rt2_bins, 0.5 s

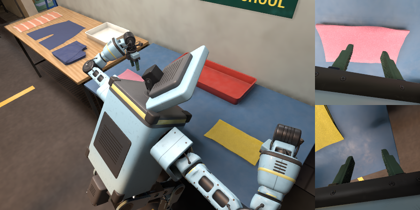R 342 -507 121, 0 -2 -100, -3 -100 2, 60. L 344 510 119, -1 0 -100, -4 -100 0, 60. Base. Camera -209 -628 945, 37 61 -70, 79 -60 -11

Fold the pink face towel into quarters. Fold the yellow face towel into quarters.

0 128 128 128 128 128 128 117 128 128 128 128 128 128 116 150 174 154
